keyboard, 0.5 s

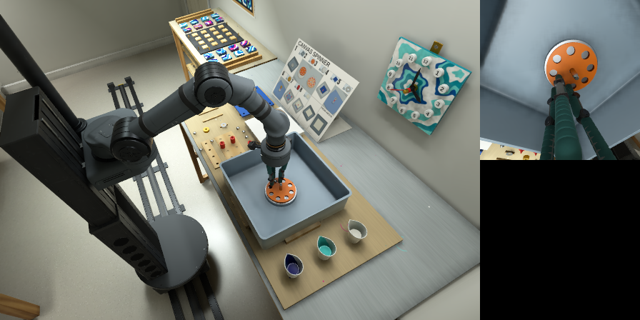R 59 863 600, 0 100 0, 27 0 -96, 23. Base. Camera 1737, -7 77 63, 100 9 0

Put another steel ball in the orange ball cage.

> a12 r70 w30 i1 e3 l1
